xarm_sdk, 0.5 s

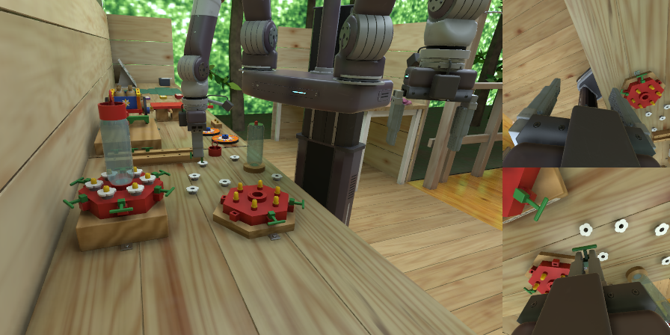R 372 -96 132, -3 0 -100, -52 -85 1, 13. L 236 424 266, 1 1 -100, 57 -82 0, 94. Base. Camera 819 589 405, -64 -67 -37, -73 68 4
right.set_servo_cartesian([372.0, -95.9, 131.5, 179.4, 1.4, -31.6])
right.set_gripper_position(115)
left.set_servo_cartesian([236.0, 423.9, 266.3, 180.0, -0.6, 34.9])
left.set_gripper_position(850)
base.move(0.0, 0.0, 0.0)

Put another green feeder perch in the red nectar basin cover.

right.set_servo_cartesian([399.2, 30.4, 130.2, 179.6, 0.6, -5.0])
right.set_gripper_position(0)
left.set_servo_cartesian([236.2, 424.3, 266.1, 180.0, -0.6, 34.9])
base.move(-0.2, 0.1, 0.0)
